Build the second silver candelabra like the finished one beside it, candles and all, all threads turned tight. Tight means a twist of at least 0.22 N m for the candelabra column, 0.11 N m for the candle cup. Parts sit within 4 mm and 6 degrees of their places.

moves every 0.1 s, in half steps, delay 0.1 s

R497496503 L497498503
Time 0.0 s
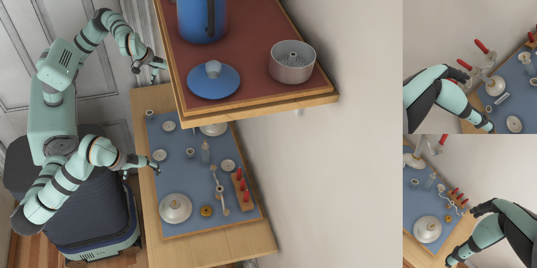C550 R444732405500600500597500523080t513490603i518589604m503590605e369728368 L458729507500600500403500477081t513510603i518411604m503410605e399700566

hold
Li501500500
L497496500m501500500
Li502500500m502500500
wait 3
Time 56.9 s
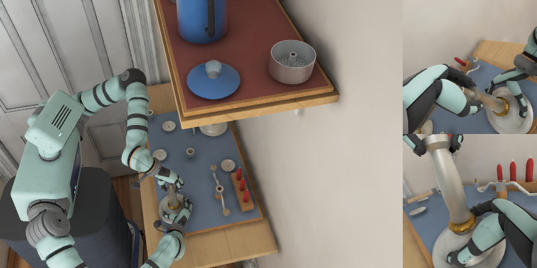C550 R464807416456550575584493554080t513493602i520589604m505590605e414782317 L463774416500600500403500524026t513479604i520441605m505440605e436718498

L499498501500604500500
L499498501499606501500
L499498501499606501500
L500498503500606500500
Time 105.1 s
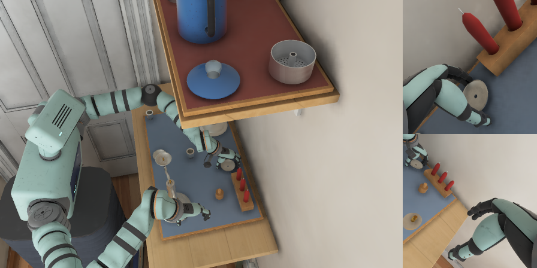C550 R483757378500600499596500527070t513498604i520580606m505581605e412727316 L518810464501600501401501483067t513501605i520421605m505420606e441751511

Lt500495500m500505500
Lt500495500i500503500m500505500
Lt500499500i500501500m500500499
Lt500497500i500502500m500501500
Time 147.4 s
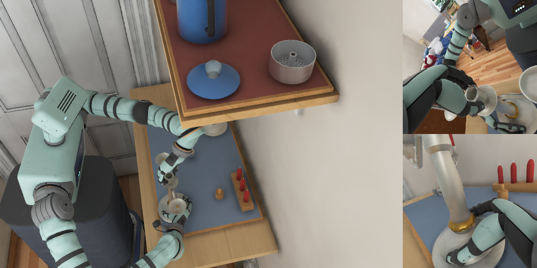C550 R464807417457549576584491554080t514493603i520589604m505590605e406783327 L464756417500600500566500575030t514481604i521439606m505439605e441746485

L497498503500394500500t499504500i499496500
L496500502500394500500i499498500
L497498500499394501500e508502552
L497498500499394501500m500499500
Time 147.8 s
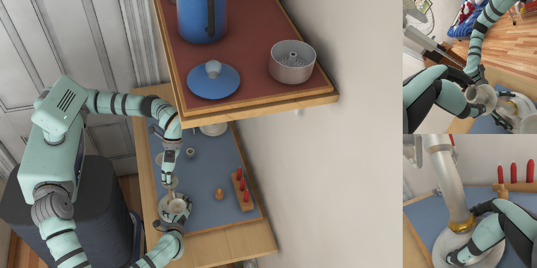C550 R464807417457549576584491554080t514492602i520589604m505589605e405783327 L464756418500600501492499600037t513485605i520435606m505436605e444751500

L497498500500394500500
L499496501499392499500e493434502
L500496500499392499500
L499496499499392501500
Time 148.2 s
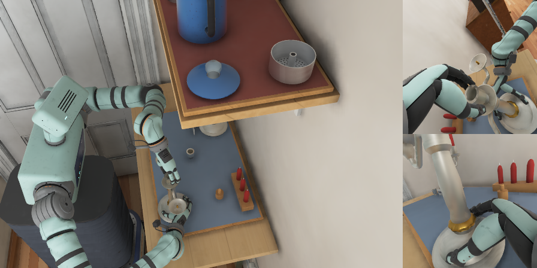C550 R464807417457549576584491554080t514492602i520589604m505589605e405783327 L464756418500600501421500562038t513486605i520435606m505435605e442736501

L497498500499392501500
L499498501500392500500t500495500i500507499m500505500
L500496500500392500500
Rm494488502 L500494500499414499500t500495500m500505500
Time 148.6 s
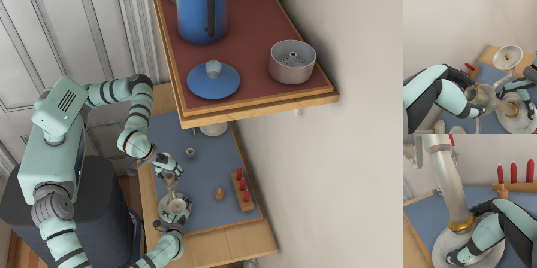C550 R464807417457549576584491554080t514492602i520589604m505589605e406783327 L464757418499600501401499484033t513484605i520438605m505437605e432715486

L499494501500460497500t500496500i500504500m500505500
Rm494487502 L499498501500512500500t500498500i500500501m500501500e513516512
L500500503499562501500t500495499i500502500m500501499
L499500504499594501500t500493498i499503499m500502499
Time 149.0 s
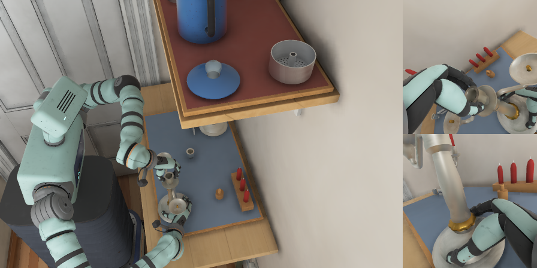C550 R464807416457549576584491554080t514493603i520589604m505590605e406783327 L463756417500600500405500469028t513481605i520441606m505441605e433716487

L499498504500606500500t500493498i499504499
L500498503499608499500t500493498m500503499e548610562
L500498503499608499500t499493499i499505499m500504499
Rm494487501 L500496503499608501500
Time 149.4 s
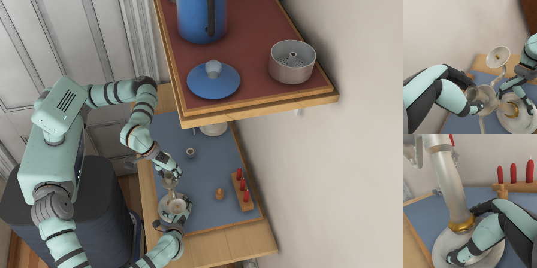C550 R464807417457549576584491554080t514493603i520589604m505590606e405783327 L463756418500600500411500546025t514479604i520441605m505441605e443737501

L500496503499608501500t499491498i500507498m500505499
L501498501499608501500e505570486
L501498501500608500500
L500498503500608500500
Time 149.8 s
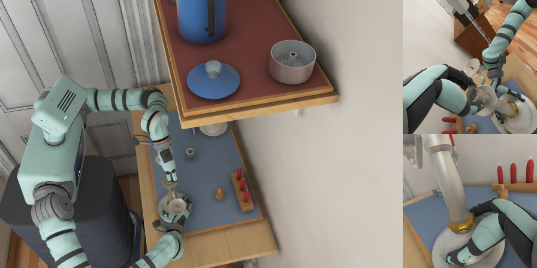C550 R464807417457549576584491554080t514493603i520589604m505590606e405783327 L464756418500600501474499597024t514479604i521442605m505442605e444751499

L500496503499608501500
Rm495488500 L501496501499608501500t499495499i499504499m500503499
L499498501499608501500t500499500i500501500m500501500
L499498501500586500500t500501500i500499500m500499500
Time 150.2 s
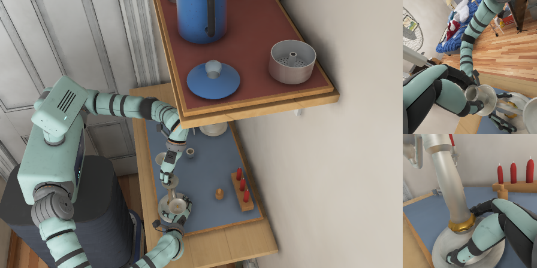C550 R464807417457549576584491554080t514493603i520589604m505590605e406783327 L464756418500600500553500585025t514479604i521441605m505441605e441745484

L499496501499540499500t500502500i500499500m500499500
L499496501500488500500t500503500i500498500m500498500
L499498504503438500500t500503500i500498500m500497500e521546550
L499498504501406499500t500505500i500496500m500496500
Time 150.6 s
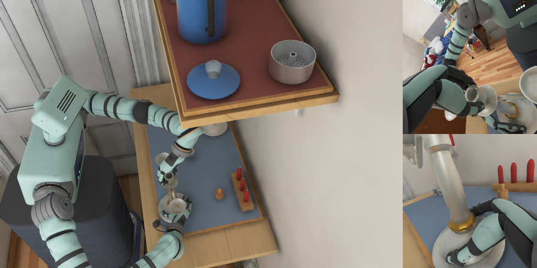C550 R464807417457549575584491554080t514493603i520589604m505590605e406783327 L464756418500600500566500575030t514481604i521439605m505439605e441746485

Rm495487502 L497498503499394499500t499504500i499497500
L496498502497394500500
L497498500499394501500m500499500e507498554
L497498500499394501500
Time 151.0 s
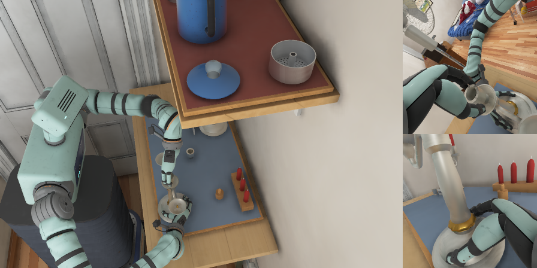C550 R464807417457549575584491554080t514492602i520589604m505590605e405783327 L464756418500600501491499600037t513485604i520436605m505436605e444750500

L497498500500394500500
L499498501500394500500e492432500
L500496500497392500500
L499496499497392500500
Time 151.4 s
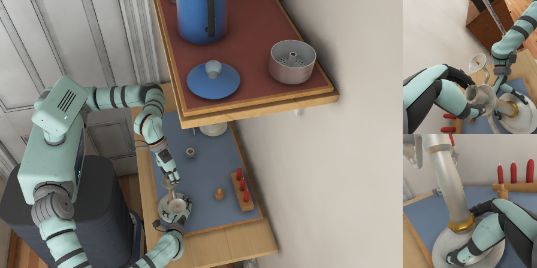C550 R464807417457549576584491554080t514493603i520589604m505590605e405783327 L463756418500600501421500562037t513485604i520436605m506436605e442735501

L497498500500394500500
L499496501500394500500t500495500i500505500m500505500
L500496500500392500500
L500494500499412499500t500495500i500505500m500505500
